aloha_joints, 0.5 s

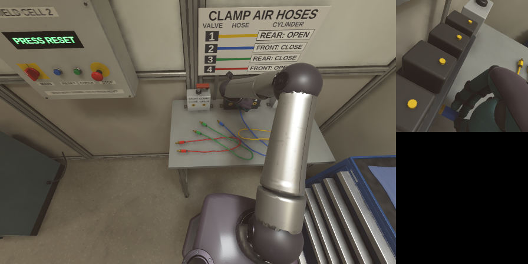R joints -5 58 24 80 105 -59 -37, 659 95 62, 23 8 -97, 32 -95 0, 3, tips 8 33 124, 23 53 125, 6 50 125, -10 41 60, -22 40 55. Torso joints 741. Base. Camera 7 170 762, 52 13 -84, 25 -97 0
[-0.080, 1.006, 0.420, 1.399, 1.835, -1.030, -0.653, 0.03, 0.008, 0.033, 0.124, 0.023, 0.053, 0.125, 0.006, 0.050, 0.125, -0.010, 0.041, 0.060, -0.022, 0.040, 0.055, 0.741, 0.000, 0.000, 0.000]

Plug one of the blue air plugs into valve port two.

[-0.075, 0.981, 0.415, 1.452, 1.814, -1.007, -0.606, 0.00, 0.015, 0.042, 0.122, 0.023, 0.051, 0.124, 0.006, 0.046, 0.123, -0.010, 0.041, 0.060, -0.021, 0.041, 0.055, 0.741, 0.001, 0.000, 0.001]
